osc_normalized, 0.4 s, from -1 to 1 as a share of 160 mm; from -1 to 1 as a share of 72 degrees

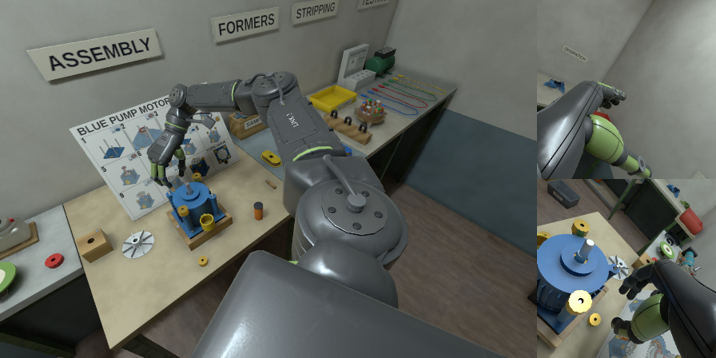R 509 -392 945, 1 8 -100, 14 99 8, 35, tips 15 22 124, 24 72 125, 7 71 125, -10 40 66, -21 39 59. L 434 335 1411, 95 -26 -16, -30 -91 -29, 96, tips 15 12 123, 21 -106 124, 4 -106 125, -13 -107 122, -28 -104 102. Base. Head -65 45. Camera 57 -73 1428, 30 -64 -71, -91 -43 0

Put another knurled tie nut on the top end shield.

[0.006, 0.001, -0.326, 0.003, 0.001, -0.027, 0.27, 0.000, 0.000, 0.000, 0.000, 0.000, 0.000, 0.000, 0.000, 0.000, 0.000, 0.000, 0.000, 0.000, 0.000, 0.000, -0.004, -0.001, 0.002, 0.000, 0.000, 0.000, -1.00, 0.000, 0.000, 0.000, 0.000, 0.000, 0.000, 0.000, 0.000, 0.000, 0.000, 0.000, 0.000, 0.000, 0.000, 0.000, 0.000, 0.000, 0.000, 0.000, 0.000]
